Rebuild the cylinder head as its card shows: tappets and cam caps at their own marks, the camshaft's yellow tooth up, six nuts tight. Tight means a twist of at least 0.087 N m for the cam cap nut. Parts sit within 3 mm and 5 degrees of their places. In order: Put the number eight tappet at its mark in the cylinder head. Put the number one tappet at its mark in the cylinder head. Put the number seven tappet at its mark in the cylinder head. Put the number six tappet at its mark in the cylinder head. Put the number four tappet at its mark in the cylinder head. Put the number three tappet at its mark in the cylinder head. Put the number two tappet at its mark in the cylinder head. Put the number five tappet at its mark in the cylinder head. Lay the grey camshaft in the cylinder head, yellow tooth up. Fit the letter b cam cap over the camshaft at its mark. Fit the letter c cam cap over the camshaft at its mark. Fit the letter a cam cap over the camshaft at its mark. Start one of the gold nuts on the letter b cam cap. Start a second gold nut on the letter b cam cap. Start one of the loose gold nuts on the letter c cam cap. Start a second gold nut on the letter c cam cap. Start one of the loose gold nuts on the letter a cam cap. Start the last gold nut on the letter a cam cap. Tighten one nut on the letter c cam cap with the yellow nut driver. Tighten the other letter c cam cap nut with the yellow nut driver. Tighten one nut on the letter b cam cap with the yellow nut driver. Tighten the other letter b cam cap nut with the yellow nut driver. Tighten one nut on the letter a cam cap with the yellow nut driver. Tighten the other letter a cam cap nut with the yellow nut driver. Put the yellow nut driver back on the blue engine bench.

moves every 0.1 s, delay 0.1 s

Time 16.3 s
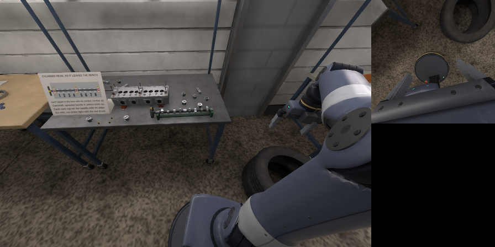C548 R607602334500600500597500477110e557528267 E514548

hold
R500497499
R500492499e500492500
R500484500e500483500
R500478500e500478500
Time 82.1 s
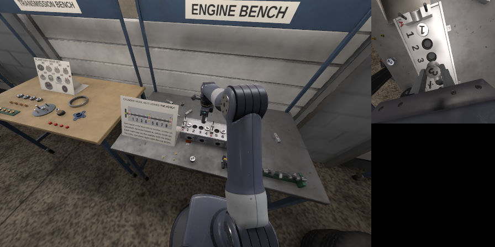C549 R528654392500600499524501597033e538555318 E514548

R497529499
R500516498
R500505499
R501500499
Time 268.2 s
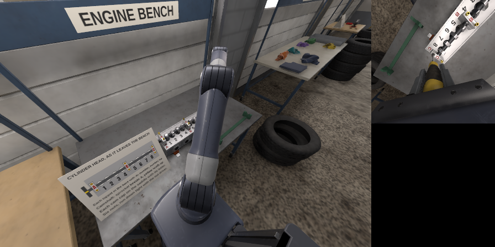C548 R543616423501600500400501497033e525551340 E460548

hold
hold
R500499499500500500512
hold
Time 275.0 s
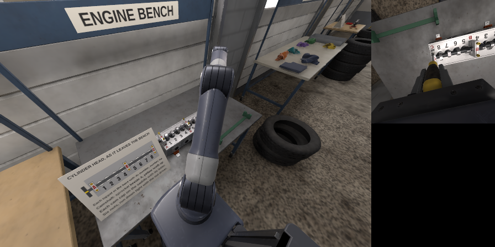C548 R543616423500600500426500433029e525551340 E460548

hold
R499500499
R499500499499500500500
R499500499499494500500
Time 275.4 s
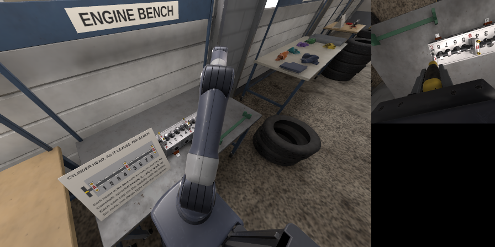C548 R543616423500600500424500435029e525550340 E460548

R499499499500489500500
R499496499500491500500
R500493499
R500489499
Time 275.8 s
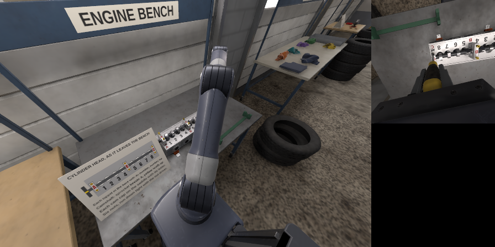C548 R543615423501600500432500427029e525550340 E460548

R500488499500497501500
R499488499500485501500
R498491499499471501500
R497494499499457501500
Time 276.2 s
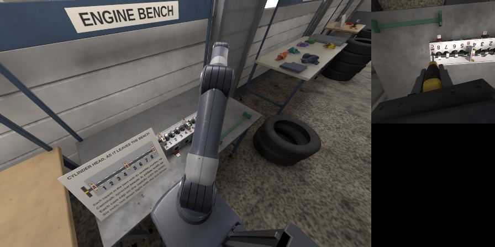C548 R543611423500600499450499414029e525551340 E460548

R497497500499448501500
R497497499498444501500
R497497499498443501500
R497498499498443501500
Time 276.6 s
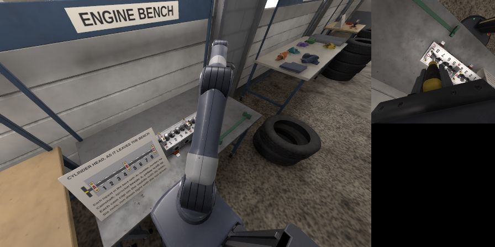C548 R542610423500600496517497402029e525552341 E460548

R497498500498443501500
R497498500498443500500
R498498500498442499500
R498497500498443499500
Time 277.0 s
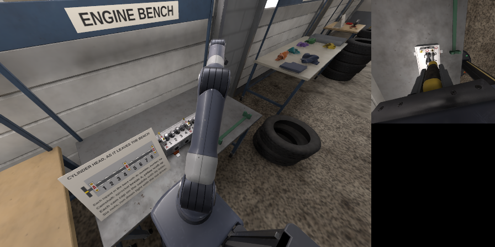C548 R541609423504600495590494457029e523553343 E460548

R498497500498443499500
R498498500499443499500
R498498500499444498500
R498497501500444498500
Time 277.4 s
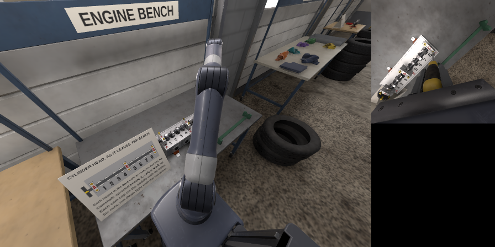C548 R540609423509600497595493530029e522551342 E460548

R497497501500443498500
R497498501501443498500
R497498502501443499500
R496497502501443499500
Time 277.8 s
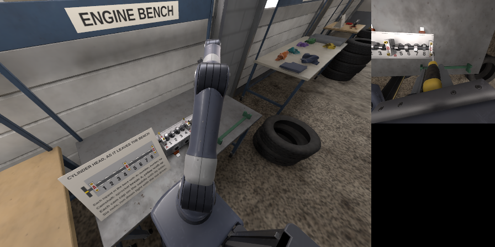C548 R539608425509599507531490595029e521547337 E460548

R496497501501443499500
R495497501502442499500
R496499501502446500500
R497508500502458500500
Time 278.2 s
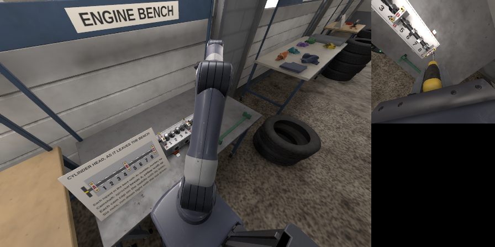C548 R537608426502599514459488590029e521545334 E460548

R498515499501472500500
R498511499500486500500
hold
R500499499
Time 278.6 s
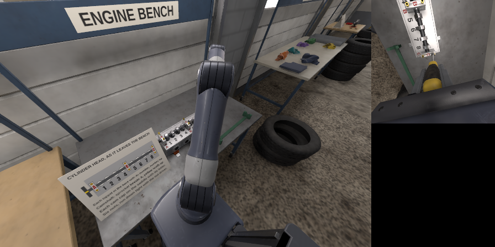C548 R536612426497599515429487570029e522545334 E460548

hold
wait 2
R500499499501499500500
R501500500
R501500500501499500500
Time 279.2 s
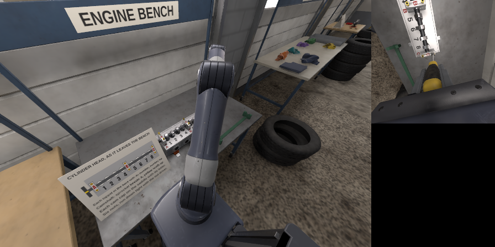C548 R536612426497599515429487569029e522545334 E460548

R501501500501499500500
hold
R500501499
hold
